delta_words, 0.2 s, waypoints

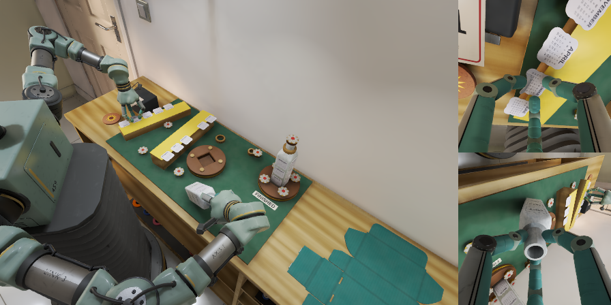R -24 704 415, -39 70 61, -4 -67 74, 23, tips 0 -19 145, 16 10 146, -17 11 146. L -420 833 943, 9 99 -11, 99 -7 11, 27, tips 0 21 147, 19 -11 147, -20 -11 147. Base. Camera 898, 3 75 66, 100 -4 0

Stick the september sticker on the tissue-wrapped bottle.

R left 1 away 1 tipaway 0 close 15t502519490i475485483m524488487 L left 2 away 3 tipaway 0 close 9t500495500i495503500m504503500 B500500500
